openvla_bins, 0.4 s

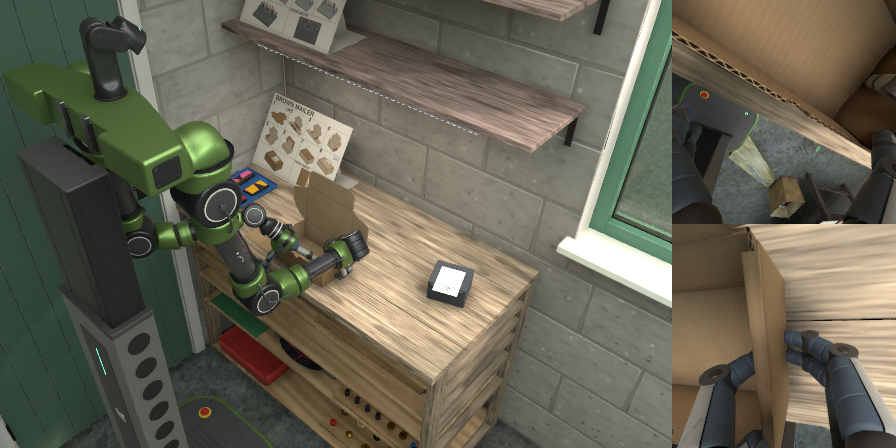R 4 155 2035, 2 58 82, 76 53 -39, 3, tips 0 -14 142, 12 7 143, -12 6 143. L -136 145 2015, 22 79 58, 95 -4 -31, 126, tips 0 100 129, 12 -93 134, -12 -93 134. Camera 2274, 0 -78 -62

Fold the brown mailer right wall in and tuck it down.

128 128 128 128 128 128 1 128 128 128 128 128 128 128 128 128 128 128 128 128 128 128 255 128 124 130 128 128 128 128 128 128
